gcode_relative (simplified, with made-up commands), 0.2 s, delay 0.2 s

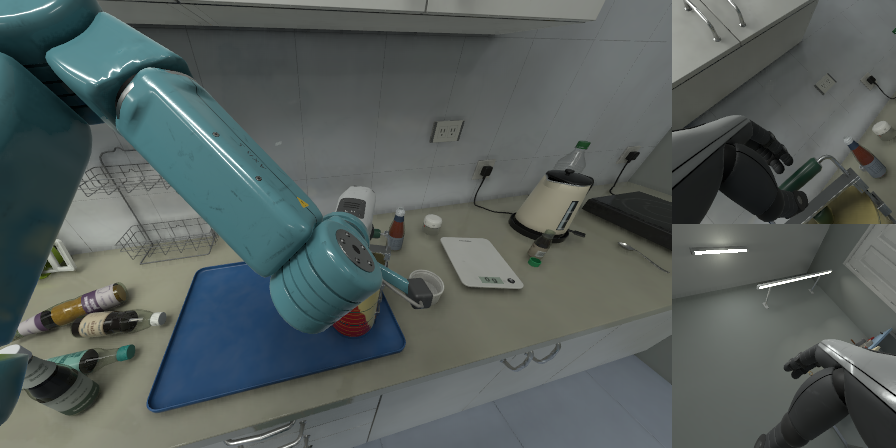R 311 -436 1048, 81 -58 6, -55 -74 39, 96, tips 15 -12 123, 21 106 124, 4 106 125. L 470 87 1137, 58 8 -81, -80 -11 -59, 34, tips 15 -22 124, 21 -71 126, 4 -71 126. Base. Head 18 35. Camera 156 27 1371, 78 25 -58, 31 -95 0

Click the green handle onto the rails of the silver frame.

T2 G91 G1 X4.0 Y18.8 Z20.4 A0.0 B0.0 C0.0 S34.4
